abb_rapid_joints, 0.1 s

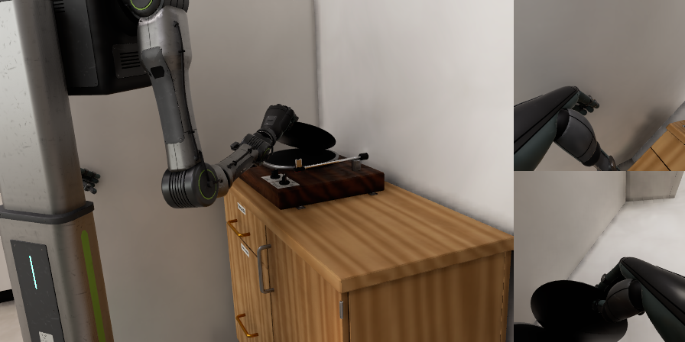R joints -10 8 107 36 10 -28, 595 -339 203, 93 -9 -36, 36 -3 93, 0, tips 17 49 147, 27 63 149, 6 63 149, -12 51 67, -26 50 60. L joints -38 10 113 73 -18 -1, 339 285 38, 55 -65 -53, -79 -61 -8, 114, tips 18 13 147, 25 -124 148, 5 -124 149, -15 -125 145, -33 -123 122. Torso joints 870. Camera -932 -983 499, 86 43 -26, 43 -90 -7
T_ROB_R: MoveAbsJ [-10.3,8.2,107.4,35.7,9.7,-28.4], vmax, fine, tool0;
T_ROB_R: g_MoveTo 0.0;
T_ROB_R: Set_thumb [16.7,48.8,147.1];
T_ROB_R: Set_index [27.2,62.8,149.3];
T_ROB_R: Set_middle [6.2,63.1,149.4];
T_ROB_R: Set_ring [-12.3,50.6,66.8];
T_ROB_R: Set_little [-26.3,49.6,60.5];
T_ROB_L: MoveAbsJ [-38.4,9.9,112.8,73.3,-17.7,-0.8], vmax, fine, tool0;
T_ROB_L: g_MoveTo 114.2;
T_ROB_L: Set_thumb [17.9,12.6,147.0];
T_ROB_L: Set_index [25.1,-124.1,148.4];
T_ROB_L: Set_middle [4.7,-124.5,149.1];
T_ROB_L: Set_ring [-14.9,-125.2,144.7];
T_ROB_L: Set_little [-33.4,-123.0,122.4];
Set_torso [869.6];

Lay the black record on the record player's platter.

T_ROB_R: MoveAbsJ [-12.8,7.6,106.4,34.0,6.9,-26.7], vmax, fine, tool0;
T_ROB_R: Set_thumb [26.6,86.0,128.0];
T_ROB_R: Set_index [22.5,41.8,139.0];
T_ROB_R: Set_middle [5.2,40.6,134.7];
T_ROB_R: Set_ring [-12.6,50.9,66.8];
T_ROB_R: Set_little [-25.4,48.7,61.0];
